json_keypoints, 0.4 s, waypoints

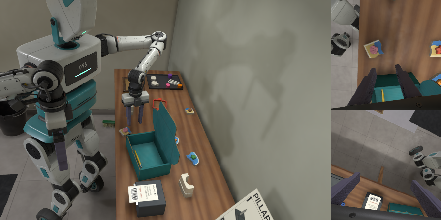R 383 -377 357, 0 0 -100, -77 64 0, 128. L 345 137 104, 6 -4 -100, 63 78 1, 48. Base. Camera 850 -768 955, -29 76 -59, 89 44 13
{"right": {"points": [383.1, -377.5, 477.2, 440.2, -424.7, 357.3, 326.5, -330.0, 357.1]}, "left": {"points": [337.9, 141.8, 223.5, 366.8, 163.6, 104.1, 323.6, 110.5, 103.6]}, "base": [0.0, 0.0, 0.000]}

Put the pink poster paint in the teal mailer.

{"right": {"points": [383.0, -377.1, 477.1, 440.2, -424.6, 357.3, 326.4, -329.9, 356.9]}, "left": {"points": [297.5, 288.6, 222.5, 329.8, 308.7, 103.6, 289.5, 253.4, 103.0]}}
